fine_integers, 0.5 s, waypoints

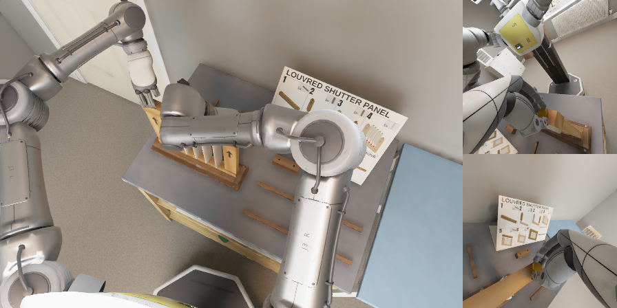R 582 -6 320, 0 0 -100, 37 -93 0, 16, tips 16 34 134, 26 66 135, 6 66 135, -11 46 60. L 641 266 319, 0 -1 -100, 85 53 0, 16, tips 16 -34 134, 25 -67 135, 7 -66 135, -11 -47 60. Base. Camera 185 -133 1100, 40 12 -91, 26 -97 -2
58218,-639,31974,30834,5948,45,1599,1585,3399,13386,2594,6643,13532,639,6593,13514,-1081,4637,6005,64073,26559,31889,15232,27413,-120,1624,1587,-3390,13351,2540,-6654,13505,665,-6614,13486,-1075,-4658,6043,0,0,0

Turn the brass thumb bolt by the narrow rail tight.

58261,-677,32005,30838,6043,17,1799,1575,3246,13405,2628,6703,13534,639,6633,13557,-1076,4557,6062,64156,26582,31876,15268,27478,-26,1807,1589,-3301,13354,2545,-6780,13510,668,-6740,13494,-1074,-4589,6077,6,-8,2
